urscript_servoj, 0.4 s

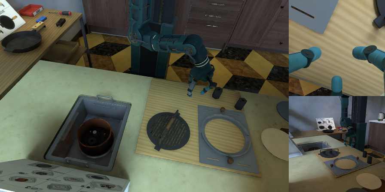R joints -72 -8 116 15 -71 156, 153 302 863, 1 -1 -100, 9 -100 1, 55, tips 0 -36 152, 31 18 153, -31 18 153. Torso joints 755. Base. Camera 813 238 1465, -65 -18 -73, -32 95 5
servoj([-1.2530, -0.1421, 2.0280, 0.2639, -1.2470, 2.7239])
rq_move(160)
set_thumb([0.000, -0.036, 0.152])
set_index([0.031, 0.018, 0.153])
set_middle([-0.031, 0.018, 0.153])
set_torso([0.755])
set_base([0.000, 0.000, 0.0000])

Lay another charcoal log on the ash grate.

servoj([-1.4706, 0.0522, 1.8226, 0.3178, -1.2494, 2.6565])
set_base([0.000, 0.000, -0.0001])
